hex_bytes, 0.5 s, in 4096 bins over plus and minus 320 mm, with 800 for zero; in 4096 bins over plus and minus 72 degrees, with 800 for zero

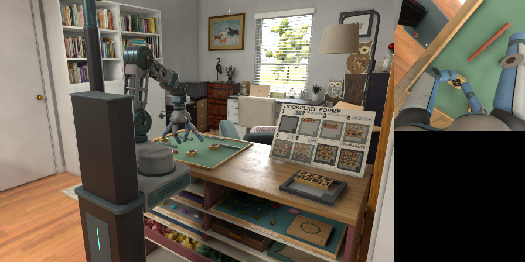R -80 409 1354, 5 100 -4, 58 0 82, 21, tips 0 -20 157, 124 0 138, 0 20 157, -124 0 138. Base. Camera 500, 0 26 97, 100 1 0

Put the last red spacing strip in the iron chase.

A0E7F88837FA7F97F8DE2800800800800800800800800800800800800800800800
